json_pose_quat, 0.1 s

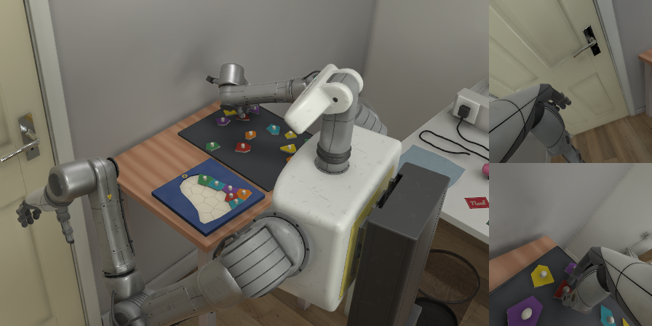R 640 -670 26, 0 0 -100, -4 -100 0, 8, tips 16 33 134, 17 68 135, 7 47 80, -11 44 71. L 635 225 224, 0 0 -100, -100 0 0, 104, tips 9 10 133, 25 -112 135, 6 -113 135, -11 -113 131. Base. Camera -297 971 1341, 38 -68 -63, -86 -51 3
{"right": {"position": [0.640, -0.670, 0.026], "rotation": [0.000, 1.000, -0.022, 0.002], "gripper": 0.008, "thumb": [0.016, 0.033, 0.134], "index": [0.017, 0.068, 0.135], "middle": [0.007, 0.047, 0.080], "ring": [-0.011, 0.044, 0.071]}, "left": {"position": [0.635, 0.225, 0.224], "rotation": [0.000, 0.707, -0.707, -0.002], "gripper": 0.104, "thumb": [0.009, 0.010, 0.133], "index": [0.025, -0.112, 0.135], "middle": [0.006, -0.113, 0.135], "ring": [-0.011, -0.113, 0.131]}, "base": [0.000, 0.000, 0.000]}

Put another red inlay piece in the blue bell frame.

{"right": {"position": [0.641, -0.670, 0.025]}, "left": {"rotation": [0.000, 0.707, -0.707, -0.001]}}
